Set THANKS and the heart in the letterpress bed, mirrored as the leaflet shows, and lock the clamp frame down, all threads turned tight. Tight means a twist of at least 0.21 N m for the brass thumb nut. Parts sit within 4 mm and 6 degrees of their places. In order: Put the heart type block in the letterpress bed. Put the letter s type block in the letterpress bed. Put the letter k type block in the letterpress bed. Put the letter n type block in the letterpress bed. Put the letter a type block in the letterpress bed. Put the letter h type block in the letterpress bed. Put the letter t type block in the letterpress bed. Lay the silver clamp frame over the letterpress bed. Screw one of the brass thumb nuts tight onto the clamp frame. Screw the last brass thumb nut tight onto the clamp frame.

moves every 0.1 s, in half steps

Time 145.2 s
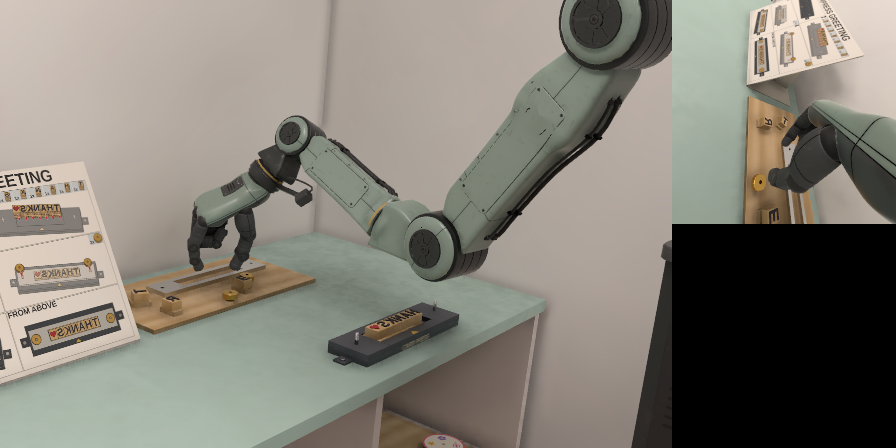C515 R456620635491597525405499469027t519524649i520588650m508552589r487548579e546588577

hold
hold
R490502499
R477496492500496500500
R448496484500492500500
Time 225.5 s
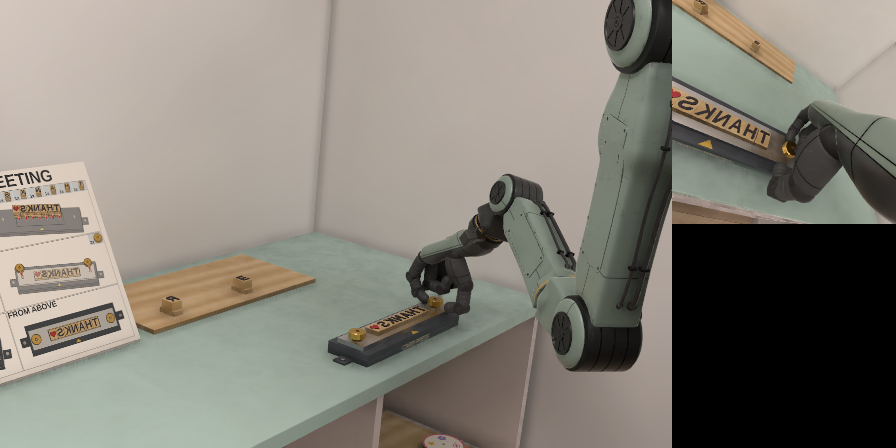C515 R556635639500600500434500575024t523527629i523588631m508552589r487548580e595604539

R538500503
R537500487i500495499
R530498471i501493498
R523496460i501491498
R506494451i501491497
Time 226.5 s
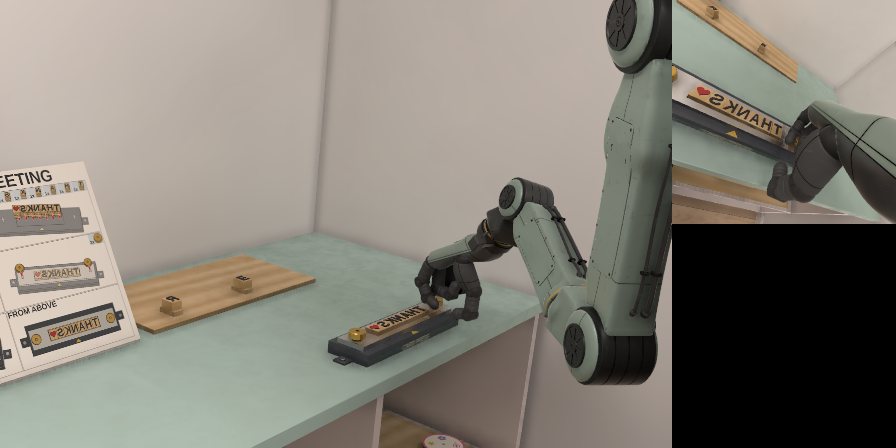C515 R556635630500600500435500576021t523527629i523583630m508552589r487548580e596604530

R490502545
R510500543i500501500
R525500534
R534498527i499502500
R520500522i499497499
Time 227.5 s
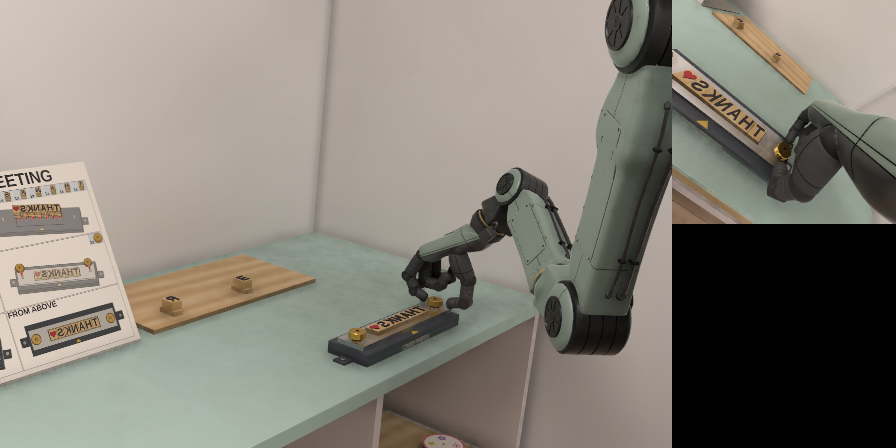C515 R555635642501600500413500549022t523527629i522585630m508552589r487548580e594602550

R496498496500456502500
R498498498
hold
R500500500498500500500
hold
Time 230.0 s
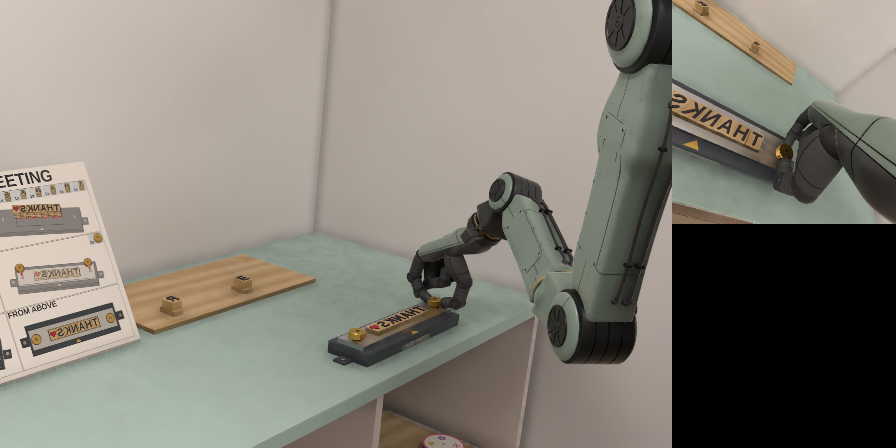C515 R555636642500600500435500576009t518536628i524575630m508554576r487551568e594603542

hold
hold
hold
R497498494500500498500t505513495i503486494
Rt502505498i501494498
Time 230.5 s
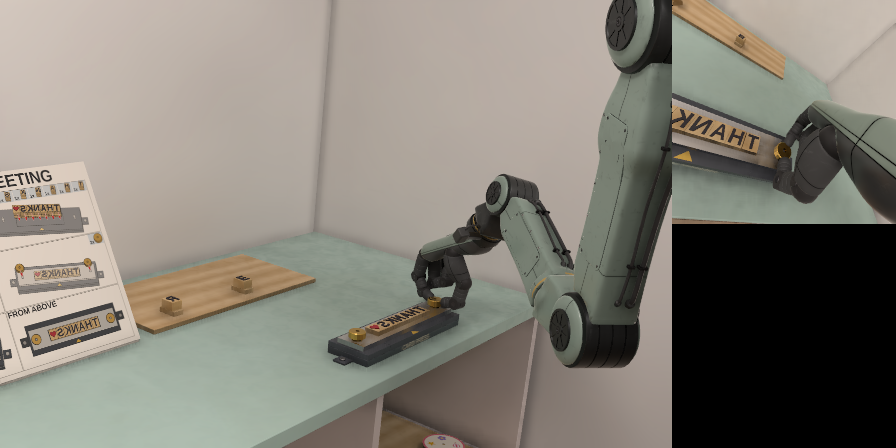C515 R555636643500600500441500581008t519537628i524574630m508554576r487552568e594604540

Rt500499500i500499500
R497498494500496500500i499500499
R496498496500476500500t501499499i500500499
R496500498500452498500t501499499
R498500500500436500500t501497500i500501499
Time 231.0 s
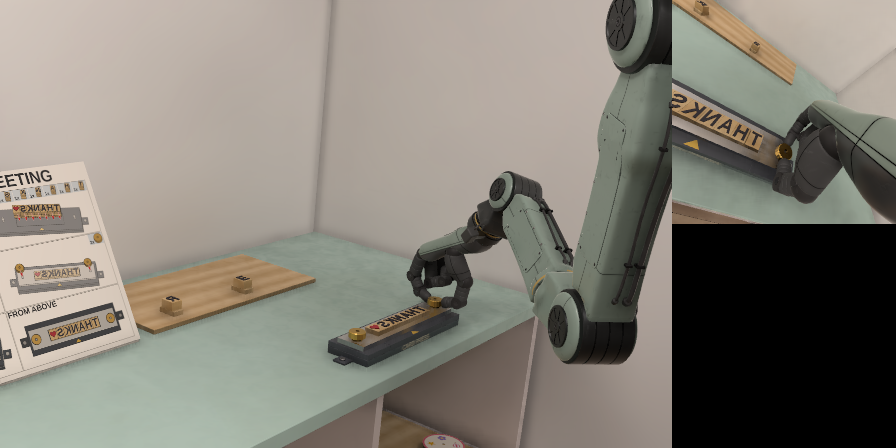C515 R555635642500600500427500568012t519534628i523578630m508554576r487552568e594603544

R498500502500428500500t500496500i500501499
R498500502500432500500
R498498502498446500500t500499500
R500498500498468500500t500502500
R500498500500486500500
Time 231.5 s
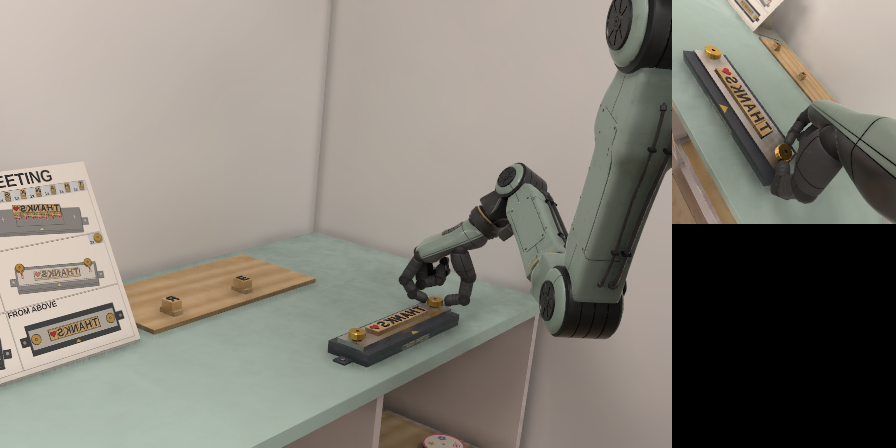C515 R554635642500600500402500521016t519531628i523579630m508554576r487552568e593600558

R500500500t501501500i500501501m500499505r500498504
hold
Ri500501500
R500500500498496500500t502503500i500497500m499499510r500498509
R500502500500486500500t502505500i500495500
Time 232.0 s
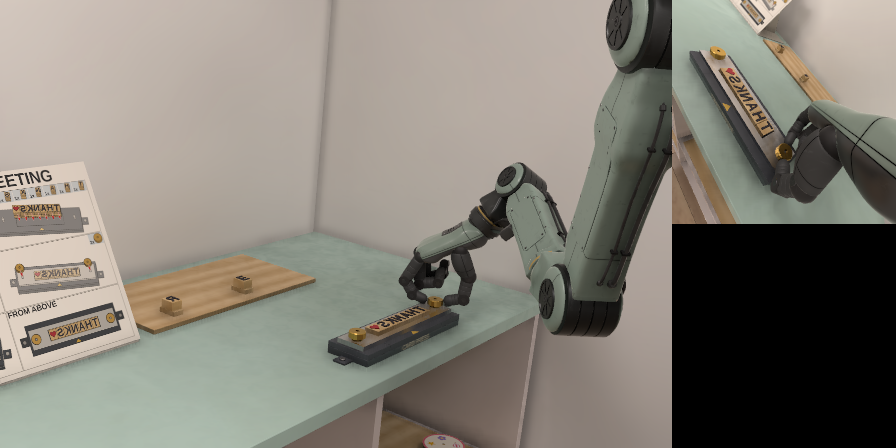C515 R554635642500600500402500518014t520533628i523579630m508552582r487550573e593599559

R500502500500478500500
R498502500500474500500t501502499i500498499
R502502500500478500500t502508496i502491495m500501497r500500497
R506500499498488500500t502515493i503485492m501500496
R508500499498506500500t501516493i503483491r500500496
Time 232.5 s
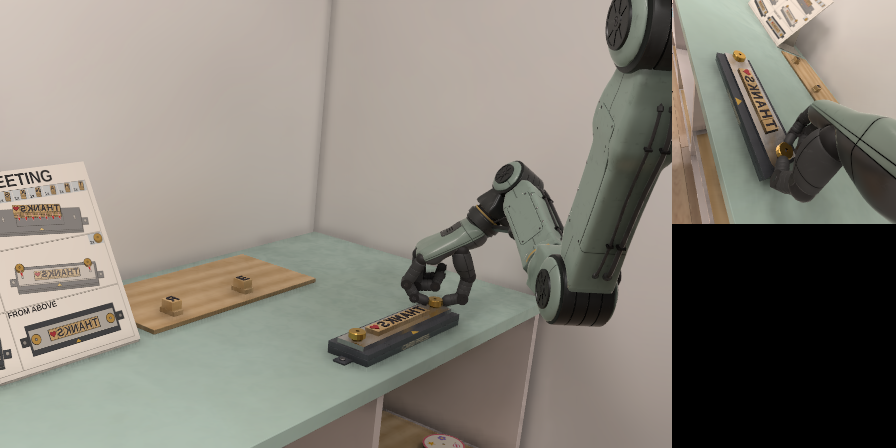C515 R554636642500600500400500500009t523537627i524577630m508552586r487548577e593598564

R510498497500528500500t501516494i504482492m500500496r500500497
R512498495502548500500m500500496r500500497
R510498495500562500500t502514494i503482492m500500496r500500497
R507500493500568500500m500500496r500501497
R507500491502572500500t505513494m500500496r500501497
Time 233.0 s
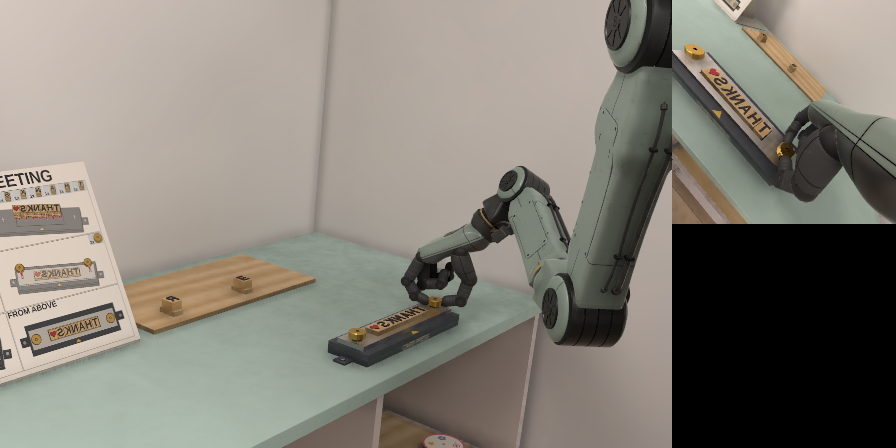C515 R555636642500600499410500543007t518539627i525578631m508552581r487549572e594602551

R507500493502574500500
R507500491500572500500i502481491m500501497r500501497
R503500492500556500500
R500500500502528500500
R500500502t506514494m500501499r499502498
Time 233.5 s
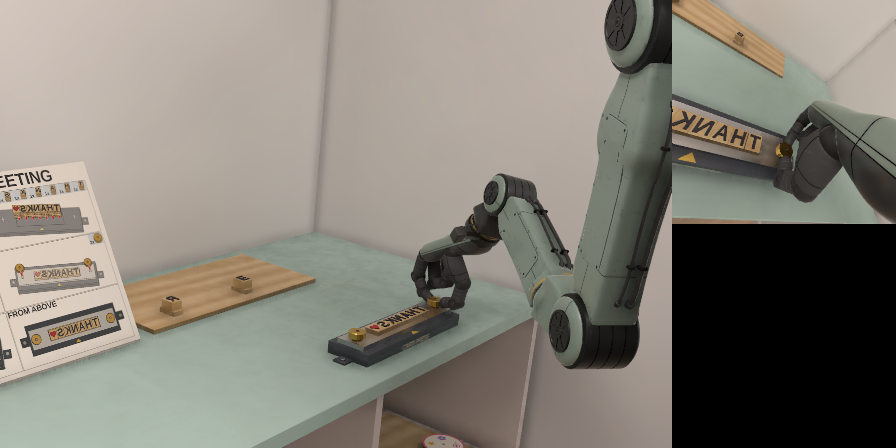C515 R555636642500600499443501582008t519538628i523577630m508553576r487550568e594604540

R498500500
R496500498
hold
hold
R496498496500498500500t502508497i501491496
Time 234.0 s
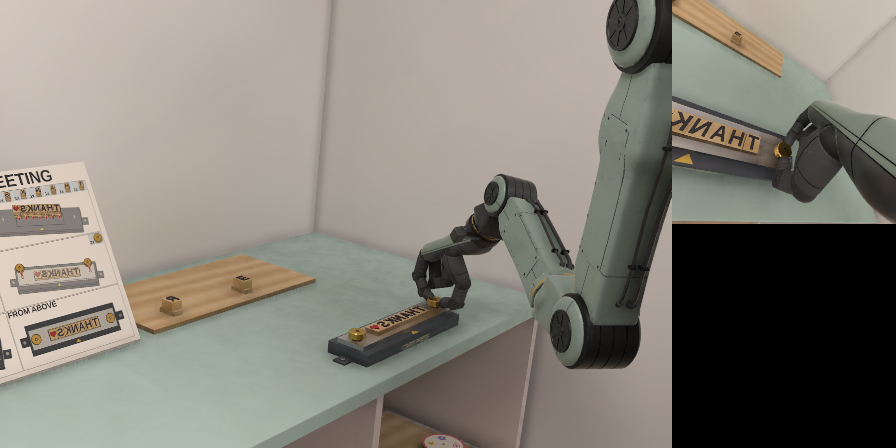C515 R555636642500600500444500583008t520538628i524576630m508554576r486552567e594604540

Rt500501500i500499500
Rt500499500i500501500
R498498498502502500500
R498500498t501499499i500500499
Rt501499500i500500499
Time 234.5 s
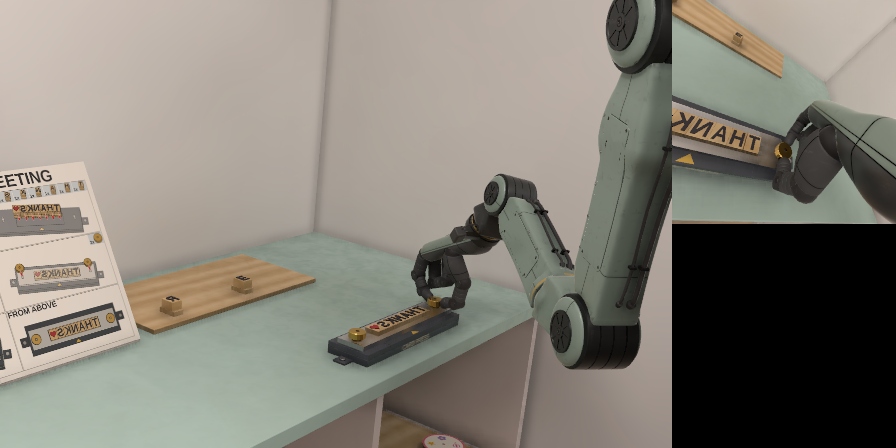C515 R555635642500600500443500582011t519536628i523578631m508554576r486552567e594604539

R498494500t501494501i499504499m500500501r500500501
R498484500t502491502i499509500m500499506r500498505
R498460500t502488501i499510500m500499507r501496508
R500438500498500502500t501494499i499506500m500500507r501497508
R499422510489500513500t501498499m500500507r500499507
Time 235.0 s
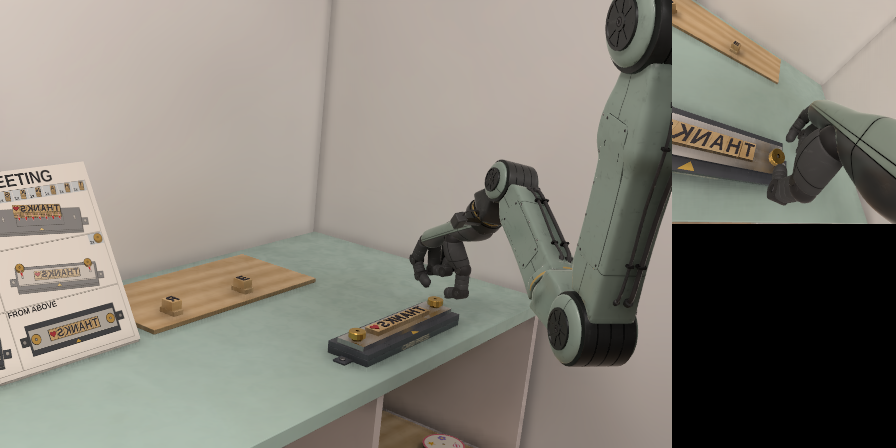C515 R555627642499600500443499582028t522524629i522588630m508553583r487549574e593603542

R498418520480498528500m500499506r500500505
R497428532470498543500m500499505
R497440538462498551500
R497458540460496554500
R495480537460496552500
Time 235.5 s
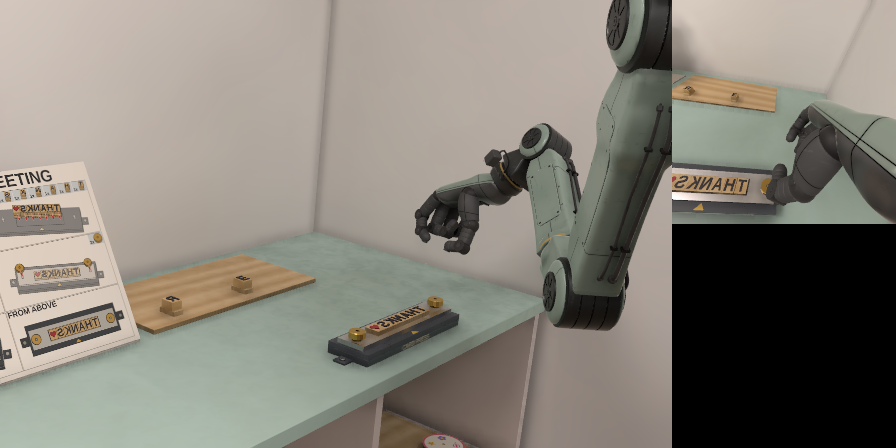C515 R552609649462589473441500581027t522524629i522589630m508552589r487549579e596598564

R495494533464498549500
R496498524475500536500
R499500516486500521500
R499502506493500511500
hold
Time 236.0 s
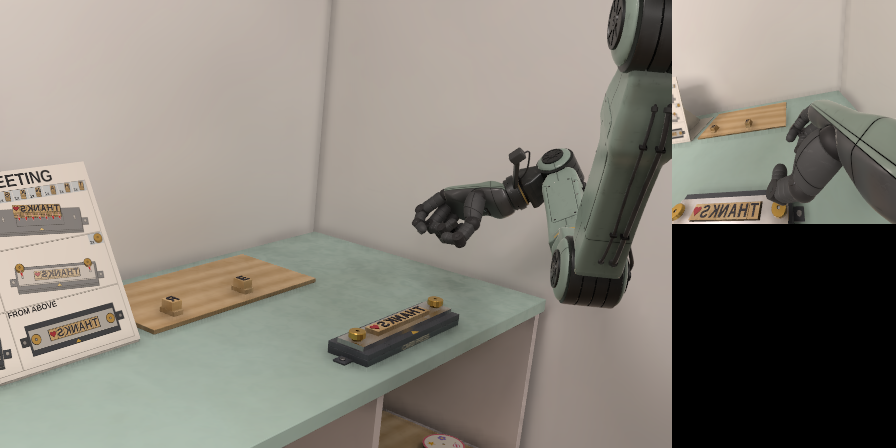C515 R550608654441567455440500580027t522524629i522589630m508552589r487549579e600593574

hold
R500500500
hold
hold
hold
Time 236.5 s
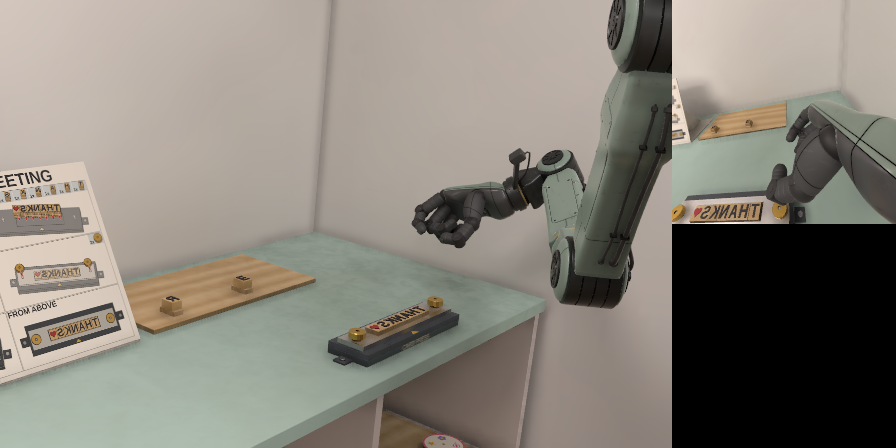C515 R550608654440567455440500580027t522524629i522589630m508552589r487549579e600593574

hold
hold
hold
hold
hold
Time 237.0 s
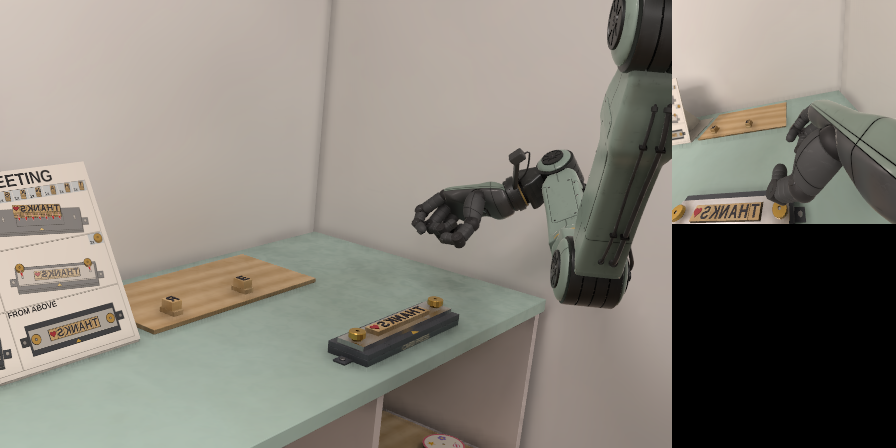C515 R550608654440567455440500580027t522524629i522589630m508552589r487549579e600593574

done
